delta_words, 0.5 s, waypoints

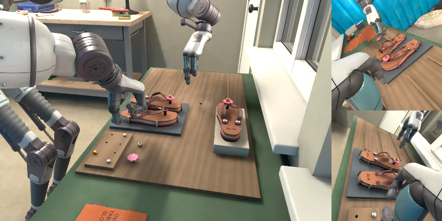R -107 387 670, 0 100 0, 64 0 76, 8, tips 24 38 133, 26 79 135, 9 54 93. L 103 362 979, 1 100 -1, 35 1 93, 47, tips 21 -12 154, 21 -104 155, 9 -54 93. Base. Camera 464, 0 47 88, 100 0 0

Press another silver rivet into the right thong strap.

R left 10 down 32 near 13 cw 2 close 1t500500500i500500500m500500500 L right 1 down 1 open 1t500500500i501500500m500500500
